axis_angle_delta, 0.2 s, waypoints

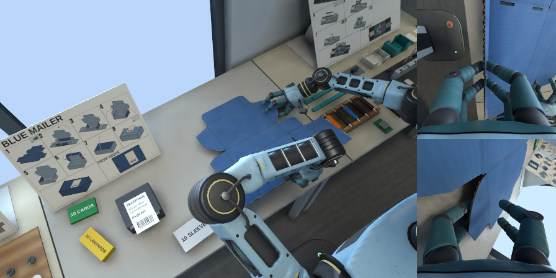R 640 -128 820, 28 77 -57, 19 54 82, 40, tips 19 -28 131, 19 28 131, -19 28 131, -19 -28 131. L 346 4 920, 17 0 -98, 98 0 17, 0, tips 18 5 129, 19 -7 130, -19 -8 130, -19 5 131. Base. Camera 133 382 1752, 48 -22 -85, -51 -86 -6

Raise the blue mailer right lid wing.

right position: 1.9 0.8 0.4; rotation: 0.20 -0.75 0.63 1.4; gripper: 4.1; index: 0.0 0.1 0.0; middle: 0.0 0.0 0.0; ring: 0.0 0.0 0.1
left position: 0.0 0.0 -7.1; rotation: -0.02 -1.00 0.00 4.9; thumb: 0.0 -2.5 -1.7; index: 0.0 3.9 -3.3; middle: 0.0 3.9 -3.3; ring: 0.0 -4.0 -3.6
base: 0.0 0.0 0.0
